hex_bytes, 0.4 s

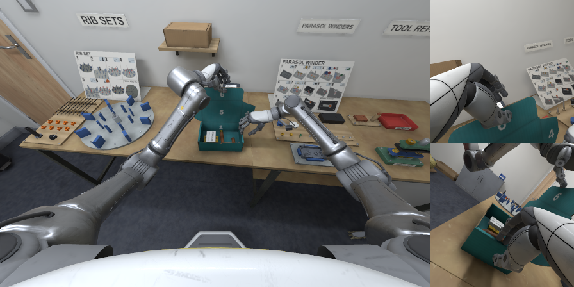R 160 544 502, -36 93 3, -93 -36 6, 29, tips 15 28 134, 25 73 135, 6 73 135, -11 74 131. L 45 334 585, 57 75 32, -18 50 -85, 28, tips 15 -29 134, 25 -73 135, 6 -72 135, -11 -73 131. Base. Head 0 52. Camera 621, 0 79 62, 100 0 0

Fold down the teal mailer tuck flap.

800800800800800800B9980080080080080080080080080080080080078C8918D57F280D817DBD8067C280080085D8017FF869801800856800800800800800800
